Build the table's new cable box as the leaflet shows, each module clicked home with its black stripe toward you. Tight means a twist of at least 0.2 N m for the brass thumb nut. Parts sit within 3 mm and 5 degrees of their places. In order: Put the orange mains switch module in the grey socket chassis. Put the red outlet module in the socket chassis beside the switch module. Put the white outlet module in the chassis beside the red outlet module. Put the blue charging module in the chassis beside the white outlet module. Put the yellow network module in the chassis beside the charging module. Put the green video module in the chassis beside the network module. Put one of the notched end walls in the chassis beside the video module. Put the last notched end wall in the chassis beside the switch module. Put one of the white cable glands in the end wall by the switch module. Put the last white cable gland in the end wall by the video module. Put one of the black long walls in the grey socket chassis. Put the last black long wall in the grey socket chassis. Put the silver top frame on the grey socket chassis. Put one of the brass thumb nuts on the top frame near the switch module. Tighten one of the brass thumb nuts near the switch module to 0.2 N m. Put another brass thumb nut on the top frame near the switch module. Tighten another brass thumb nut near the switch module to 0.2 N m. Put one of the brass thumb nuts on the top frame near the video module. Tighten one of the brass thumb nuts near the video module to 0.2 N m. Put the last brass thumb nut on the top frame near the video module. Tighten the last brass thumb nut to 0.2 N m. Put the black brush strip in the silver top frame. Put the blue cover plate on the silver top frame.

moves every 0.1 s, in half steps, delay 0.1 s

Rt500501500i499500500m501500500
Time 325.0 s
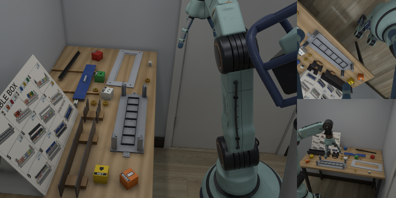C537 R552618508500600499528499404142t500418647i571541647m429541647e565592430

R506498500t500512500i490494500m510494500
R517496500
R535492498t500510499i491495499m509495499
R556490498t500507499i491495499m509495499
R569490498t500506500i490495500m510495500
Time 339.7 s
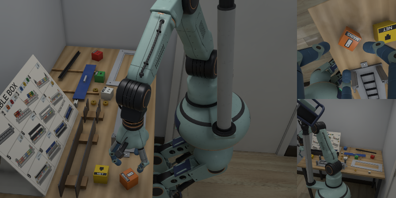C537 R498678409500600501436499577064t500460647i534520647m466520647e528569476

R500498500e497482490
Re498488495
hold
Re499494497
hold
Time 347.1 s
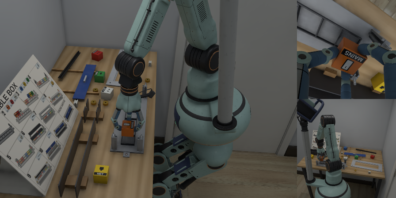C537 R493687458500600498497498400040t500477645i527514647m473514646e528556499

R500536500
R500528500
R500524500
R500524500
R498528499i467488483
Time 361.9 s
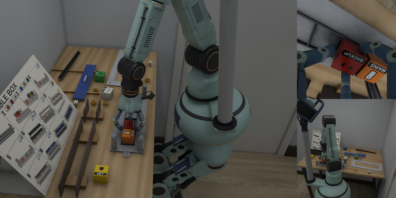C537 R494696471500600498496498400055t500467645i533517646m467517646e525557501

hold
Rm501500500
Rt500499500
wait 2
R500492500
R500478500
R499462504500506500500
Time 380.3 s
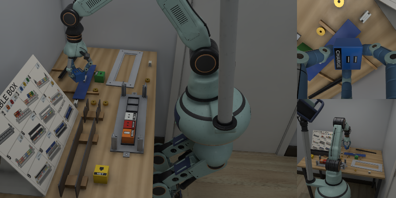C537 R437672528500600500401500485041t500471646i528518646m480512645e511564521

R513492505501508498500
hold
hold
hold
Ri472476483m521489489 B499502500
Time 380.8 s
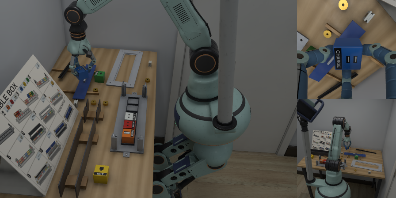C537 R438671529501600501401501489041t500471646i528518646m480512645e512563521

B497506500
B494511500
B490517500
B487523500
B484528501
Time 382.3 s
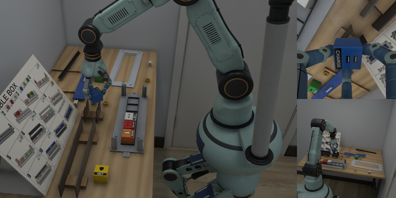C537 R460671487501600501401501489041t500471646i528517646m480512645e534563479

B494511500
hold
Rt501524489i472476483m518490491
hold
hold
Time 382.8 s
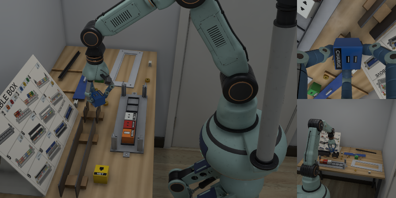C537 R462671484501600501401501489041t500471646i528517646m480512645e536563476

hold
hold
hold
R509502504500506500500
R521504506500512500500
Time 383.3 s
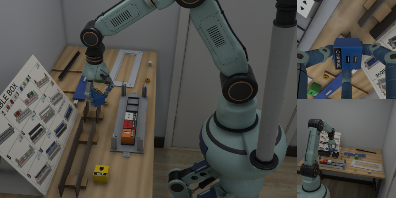C537 R462671484501600501401501489041t500471646i528517646m480512645e536563476

R540508513500522500500t501524489m517490492
R555512519500532500500
R566514523500538500500
R572516525500540500500
R574518524500542500500
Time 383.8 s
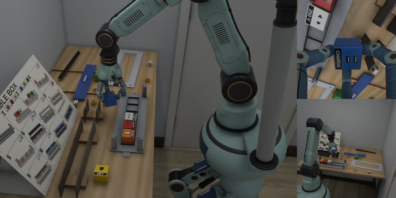C537 R475674489501600500401501516041t500471646i528517646m480512645e543559477

R574522524501544498500
R571526522501542498500
R559530520500536500500
R539528515500522500500t501524489m516491492
R519524507501510498500
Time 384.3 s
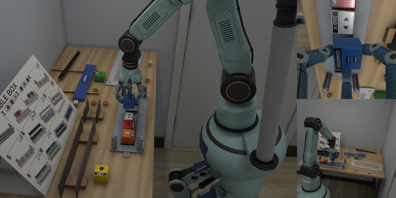C537 R494682495501600500414500551041t500471646i528517646m480512645e551555478

R507514503
hold
R500500500500500500500
hold
hold
Rt501524489m515491493
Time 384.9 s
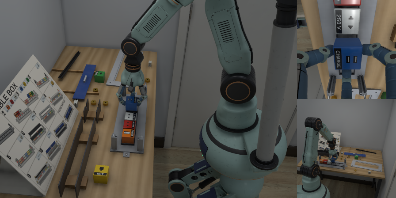C537 R495684495501600500415501553041t500471646i528517646m480512645e550556478

R500506500t501524489
R502518501499500502500t501524489
R502530501497502501500t501524489i473475482
R502538501497502501500t501524489
R502538501t501524489
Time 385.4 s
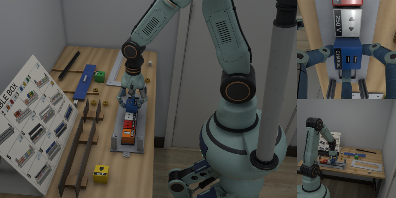C537 R495690495501600499415501553041t500471646i528517646m480512645e546558480

R502530501499500502500t501524489m514491493
R500524500t501524489
R500522500t501525489
R500522500t501525489m514492494
R500524500t501525489i473476483
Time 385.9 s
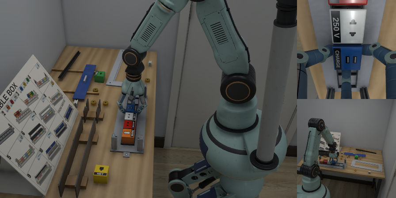C537 R496695495500600499415500553041t500470646i528517645m480511645e542560481

R500516500t501525489
R500506500i471482486m523487486
R500502500
R500502500
hold
R500502500
hold
Rt500513496i484489494m512493494
Rt500499500i499500500m501500500
Rt500498500i502501500m498501500
Rt500496500i503502500m497502500
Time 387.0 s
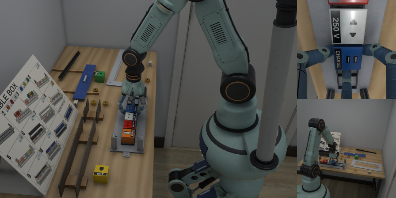C537 R496696495500600498415501553044t500469646i529519646m479513645e542560481

Rt500492500i507503500m489506501
Rt500491500i508503500m488507501
Rt500495500i504500500m490505501
Ri500499500
Rm498501501
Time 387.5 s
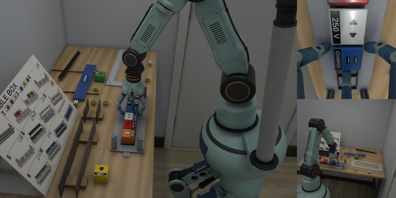C537 R496696495500600499415501553064t500460646i536521646m467519646e541560481

hold
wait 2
R500494500
R500480500
R501456498
R500430496
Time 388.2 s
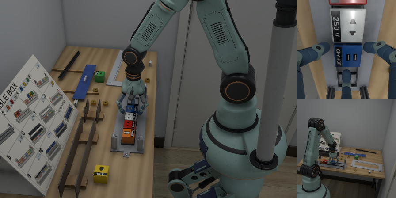C537 R496691495500600499416501554064t500460646i535521646m466520647e545558480

R493428474500494500500
R484450436500488500500
R476474410501484498500
R474486400501482498500
R473494396498482499500
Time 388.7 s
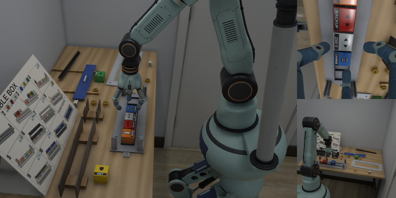C537 R491679478500600500410500544064t500460646i535521646m466520647e552554474

R472498389498480499500
R470498382500480500500
R469500377500480500500
R469500377498478499500
R471500380498478499500
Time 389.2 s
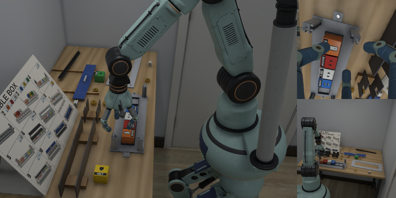C537 R484678449501600501404501528064t500460646i535521646m466520647e547557467

R471502384497480501500
R470508386497480501500
R472522398500482500500
R478542417500486500500
R486548441498490499500
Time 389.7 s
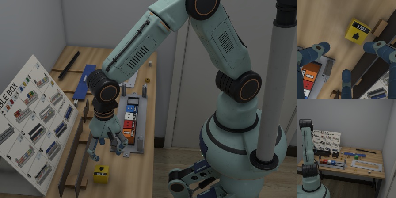C537 R476683417501600502400501509064t500460646i535521646m466520647e535567452

R494540472
R498526493
R500512500
hold
hold
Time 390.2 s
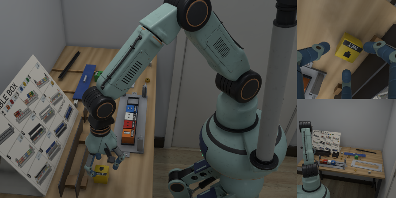C537 R475689414501600501400501507064t500460646i535521646m466520647e531570449

hold
R500516500
R500532500
R500540500
R500536500
R500522500
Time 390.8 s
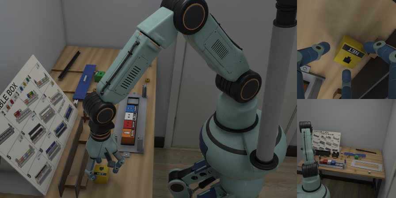C537 R475696414501600501400501507064t500460646i535521646m466520647e528574447

hold
hold
hold
Rt500511501i490494501m510494500
hold
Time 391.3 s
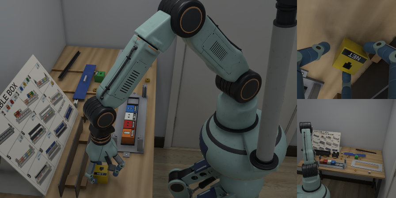C537 R475698414501600501400501507059t500463647i533519647m468519647e528574447

Rt500512500i490494500m511494500
Rt500513499i500500499m500500499
Rt500505498i491496497m509496497
Rt500509495i480489491m520490491
Rt500516491i469483484m530483484
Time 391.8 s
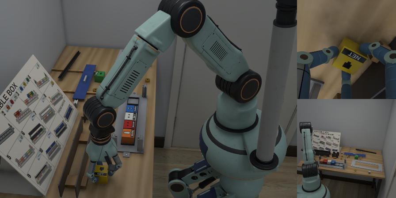C537 R475698414501600501400501507043t500476646i529516647m472515647e528574447

Rt500518490i468484483m531484483
Rt500518491i469486484m530486484
hold
Rm531486484
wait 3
R500492500
R500480500
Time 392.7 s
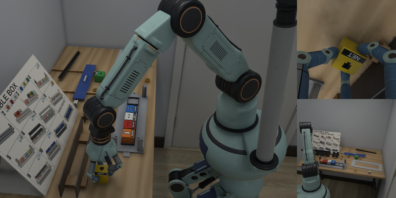C537 R475698414501600501400501507040t500477645i528514646m473513646e528574447

R500456500t500517492m531487484
R500426500
R502408511500494500500
R508406531500484500500
R512422558500472500500
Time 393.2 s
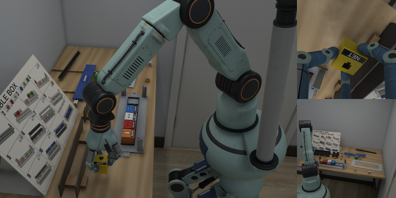C537 R475680415501600501400501503040t500477645i528514646m473513646e537565453

R518454582500460500500
R521484596501454498500
R522502600501450498500
R521508604502448501500i469487484m532488484
R522510607502448501500
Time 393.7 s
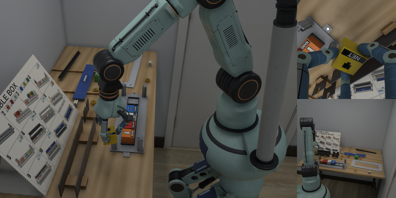C537 R480672436501600500405501469040t500477645i528514646m473513646e545558463

R524510607503448499500
R524512607503448499500
R522510605502446501500
R522510607500446500500
R524510607503446499500
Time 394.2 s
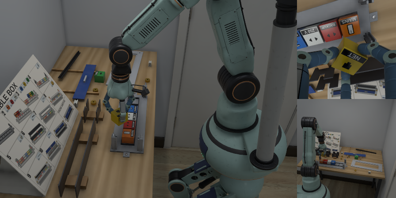C537 R487675468500600500435500424040t500477645i528514646m473513646e552554472

R522512607503448499500
R521512602502450501500
R521512596502452501500
R518514588503456499500
R516520581503460499500t500516493i468487484m532488484
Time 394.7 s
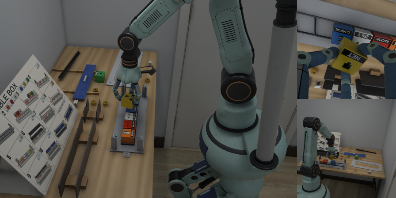C537 R493678495501600499476499403040t500477645i528514646m473513646e552554478

R512524564503468499500
R507526537502482501500
R503520516502492501500
hold
R500502500
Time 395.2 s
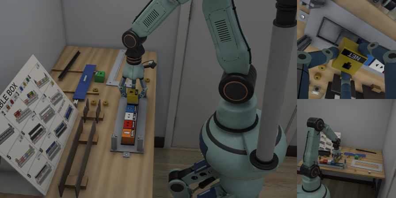C537 R495683507501600500496500400040t500477645i528514646m473514646e549556482

hold
hold
R500512500i467488483m533488483
R499526502497498501500
R499536502496498500500
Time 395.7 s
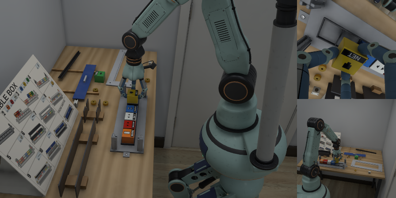C537 R496685507501600500496500400040t500477645i528514646m473514646e548557482

R499542502
R500536500497500501500
R500528500
R500522500
R500522500
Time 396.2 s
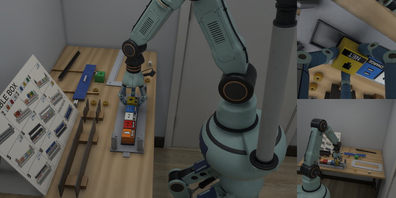C537 R495694507500600497497497400040t500477645i528514646m473514646e541561486

R500526500t500515493i467488484m532489484
R500526500t500517492i470484485m529485485
R501516498
R501502498
R500502500
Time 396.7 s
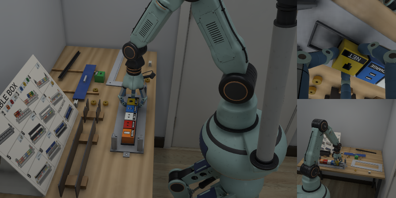C537 R495696507500600497497497400040t500477644i528514646m473513645e540562486

R500502500
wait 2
Rt500509496i484492494m516492494
Rt500499500i499500500m501500500
Rt500498500i502501500m498501500
Rt500496500i503502500m497502500
Rt500488501i507505500m493505500
Rt500486501i508506500m492507500
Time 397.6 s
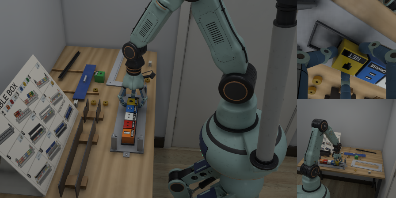C537 R495696508500600497497497400047t500473645i531515646m470515646e540562486

Rt500490502i503504501m496504501
hold
Rt500498501
Rm501500500
Ri499500500
hold
R500492500
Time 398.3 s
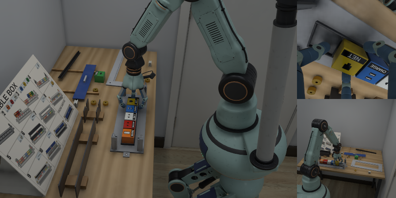C537 R495696507500600497497497400064t500460647i535520647m465520647e540562486

R500478500
R497454501500502500500
R494426504500504500500
R483426523500514500500
R461450552501530498500
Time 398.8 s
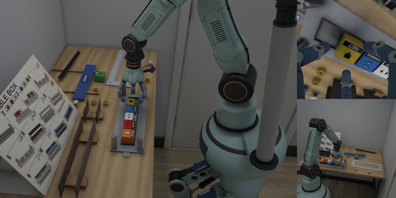C537 R494684508500600498494498400064t500460647i535520647m465520647e548557483

R443474571501540498500
R437490577501544498500
R435496582501548498500
R431498585503552499500
R427498590502554501500
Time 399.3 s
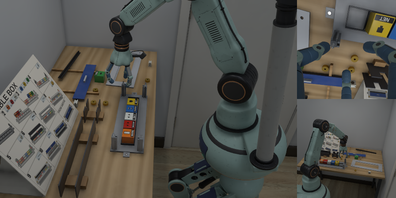C537 R481679526501600498460499408064t500460647i535520647m465520647e540563491

R427498592502554501500
R429500591502552501500
R431504587502550501500
R439518577502546501500
R447538567502540501500
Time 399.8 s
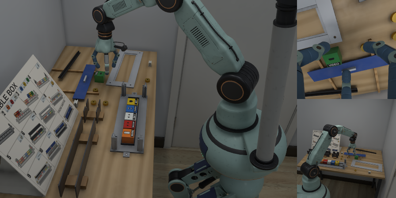C537 R460679553501600499418500442064t500460647i535520647m465520647e523584508

R461548547504528501500
R480544525
R493528506501504503500
hold
R500502500
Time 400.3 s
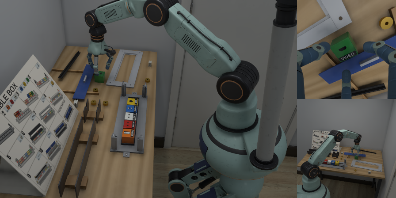C537 R453689561501600500410501457064t500460647i535520647m465520647e518594513

hold
hold
R500516500
R500532500
R500540500
R500538500
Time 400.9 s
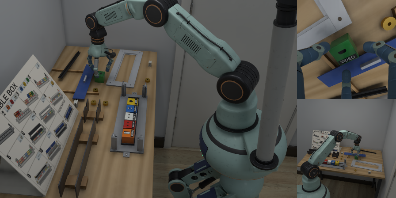C537 R453693561501600500410501457064t500460647i535520647m465520647e517596514

R500522500
hold
hold
Rt500506500i495497500m505497500
Rt500512500i489494500m511494500
Rt500512500i489494500m511494500
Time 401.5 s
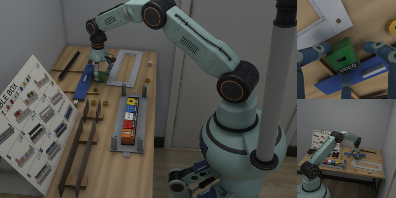C537 R453697561501600500410501457062t500462647i534520647m466519647e517598514

Rt500509500i489493500
Rt500503499i495497500m502497499
Rt500511496i491494495m513490494
Rt500519492i481489489m524483488
Rt500520492i481489489m525483488
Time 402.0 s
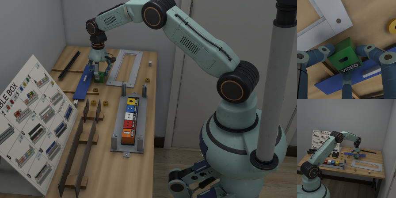C537 R453697561501600500410501457043t500469647i522512646m472518647e517597514

Rt500522491i480489489m527481486
Rt500524489i478488487m529480484
Rt500525488i476487486m530479482
Rt500525489m530478483
Rt500524489m530478482
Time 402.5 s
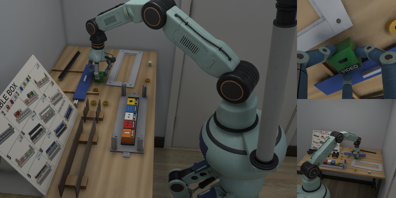C537 R453697561501600500410501457041t500471646i520512645m473518647e517598514

hold
R500498500
R500488500m529477482
R501472498500502500500
R507452494500514500500
R514440486500528500500
R524448477500548500500
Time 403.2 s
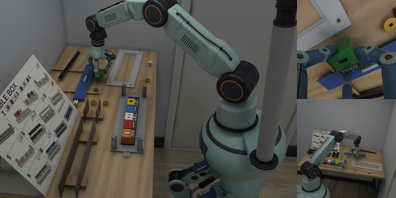C537 R454690560501600500407501464041t500471646i520512645m473518647e519591512

R533464470501566498500i477488487m529476482
R537474465501576498500
R538478461500580500500
R539478459498582499500
R541478460498584499500
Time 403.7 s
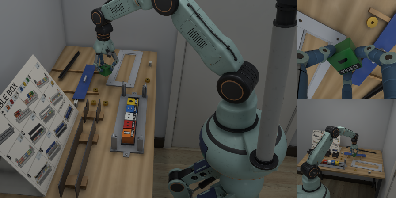C537 R463681551501600501404501529041t500471646i520513645m473518647e527578504

R540480462500586500500
R541480460500588500500
R541480460500586500500
R543480461500586500500m528476482
R543480461498588499500
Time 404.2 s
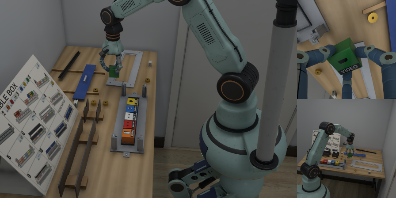C537 R473676541501600500448500585041t500471646i520513645m473518647e534569498

R541480460498588499500
R541480460500586500500i478488488
R541480460500586500500
R541480460498586499500
R541484460498588499500
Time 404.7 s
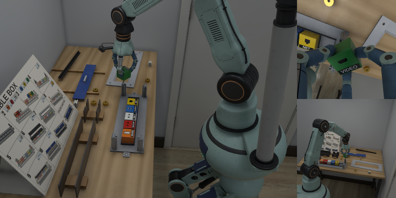C537 R485671530500600500526499597041t500471646i520513645m472517647e545560489

R541502460500586500500i479489489m529476482
R538524463501580498500
R528550472499560497500
R517568483498538499500
R509560493500518500500
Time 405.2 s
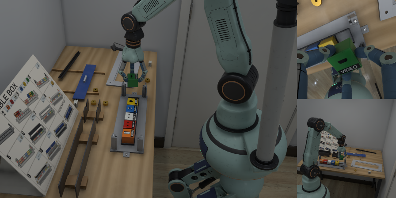C537 R495674520501600500584499554041t500471646i520513645m472517647e551556484

R503538499500506500500
R500518500i480489490
hold
R500500500
hold
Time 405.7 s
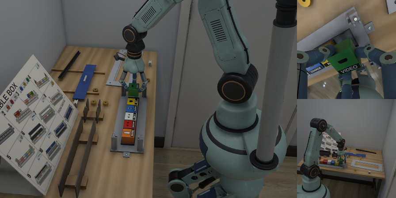C537 R496684519501600500588499547041t500471646i520513645m472517647e546558487

R500500500
R499504502496500500500
R499512502491500501500
R499528502t499525489i481489491
R500540500
R500540500
